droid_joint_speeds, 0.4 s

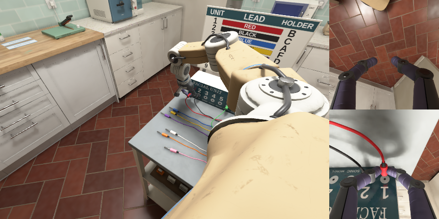R joints 82 63 -107 56 -67 -16 91, 345 -705 48, -4 -45 -89, 100 -10 0, 7, tips 0 -12 145, 0 11 146. L joints 126 42 -121 131 -71 10 114, 326 294 188, 8 5 -100, -51 86 0, 25, tips 0 21 146, 0 -20 147. Torso joints 539. Base. Head -55 44. Camera 66 -69 592, 41 -59 -70, -82 -57 0

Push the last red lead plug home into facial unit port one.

[-0.02, -0.06, -0.02, -0.20, 0.03, 0.07, -0.10, 1.00, 0.000, 0.000, 0.000, 0.000, 0.000, 0.000, 0.00, 0.00, 0.00, 0.00, 0.00, 0.00, 0.00, 0.80, 0.000, 0.000, 0.000, 0.000, 0.000, 0.000, 0.000, 0.000, 0.000, 0.000, 0.00, 0.00]
